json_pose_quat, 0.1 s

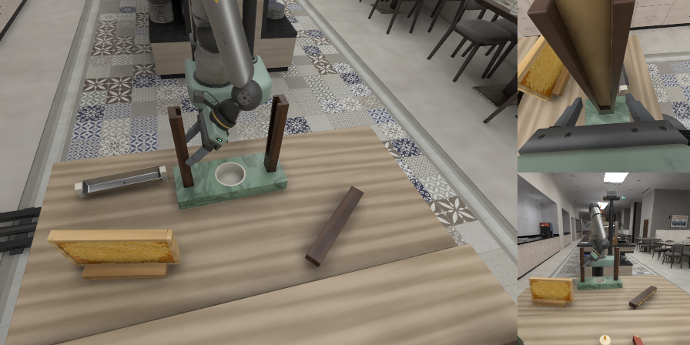R 455 -134 182, 3 -71 -70, -100 -4 -1, 80. Camera 1010 -120 747, -60 21 -77, 24 97 8
{"arm": {"position": [0.455, -0.134, 0.182], "rotation": [0.264, 0.665, -0.640, 0.279], "gripper": 0.080}}

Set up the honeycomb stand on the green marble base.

{"arm": {"position": [0.454, -0.113, 0.211], "rotation": [0.263, 0.665, -0.641, 0.279]}}
